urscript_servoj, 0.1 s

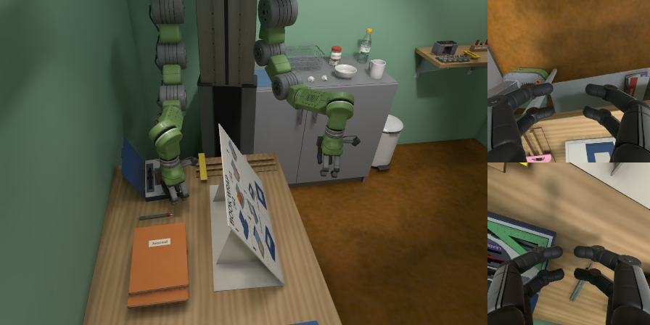R joints -8 20 19 66 131 133 104, 569 -127 892, -1 0 -100, 82 57 -1, 14, tips 19 -15 131, 18 15 130, -18 15 131, -18 -15 130. L joints 27 -13 64 59 126 141 -82, 451 388 942, 0 -1 -100, 100 0 0, 42, tips 18 29 131, 18 -29 131, -18 -29 131, -18 29 130. Torso joints 782. Base. Camera 1378 119 1703, -78 -2 -63, -4 100 2
servoj([-0.1422, 0.3407, 0.3364, 1.1533, 2.2823, 2.3264, 1.8207]) # right
rq_move(227) # right
set_thumb([0.019, -0.015, 0.131]) # right
set_index([0.018, 0.015, 0.130]) # right
set_middle([-0.018, 0.015, 0.131]) # right
set_ring([-0.018, -0.015, 0.130]) # right
servoj([0.4798, -0.2287, 1.1154, 1.0246, 2.1954, 2.4595, -1.4323]) # left
rq_move(170) # left
set_thumb([0.018, 0.029, 0.131]) # left
set_index([0.018, -0.029, 0.131]) # left
set_middle([-0.018, -0.029, 0.131]) # left
set_ring([-0.018, 0.029, 0.130]) # left
set_torso([0.782])
set_base([0.000, 0.000, 0.0000])

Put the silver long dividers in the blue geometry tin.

servoj([-0.1486, 0.4611, 0.2432, 1.0896, 2.3382, 2.2445, 2.1433]) # right
rq_move(226) # right
set_index([0.018, 0.015, 0.131]) # right
set_ring([-0.018, -0.015, 0.131]) # right
servoj([0.4802, -0.2294, 1.1164, 1.0244, 2.1950, 2.4605, -1.4334]) # left
rq_move(169) # left
set_ring([-0.018, 0.029, 0.131]) # left
set_base([0.000, 0.000, 0.0002])
